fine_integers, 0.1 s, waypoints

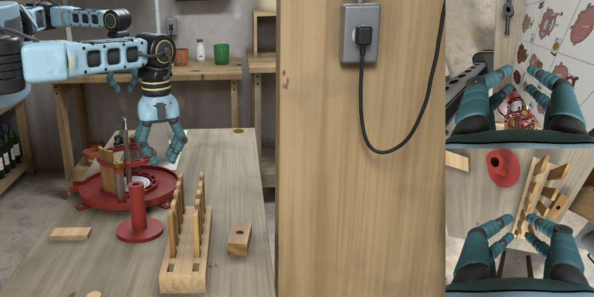R 437 -334 227, 1 1 -100, 100 8 1, 20, tips 18 -18 131, 19 18 131, -19 18 131, -19 -18 131. L 362 338 231, 0 0 -100, 100 -1 0, 21, tips 18 19 131, 19 -18 131, -19 -19 131, -19 19 131. Base. Camera 387 -1365 596, 16 93 -33, 98 -18 -3
43741,-33440,22722,21283,23104,243,1994,1822,-1822,13064,1857,1792,13087,-1857,1771,13088,-1857,-1835,13133,36151,33800,23094,-22363,-22063,1,2138,1842,1909,13120,1857,-1849,13070,-1857,-1901,13085,-1857,1885,13087,0,0,0

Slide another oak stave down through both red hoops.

46079,-39163,20891,22844,21461,147,1973,1822,-1825,13061,1857,1800,13083,-1857,1719,13081,-1857,-1906,13115,36170,33867,23060,-22269,-22134,7,2099,1843,1925,13125,1857,-1879,13078,-1857,-1934,13094,-1857,1958,13097,15,14,-2
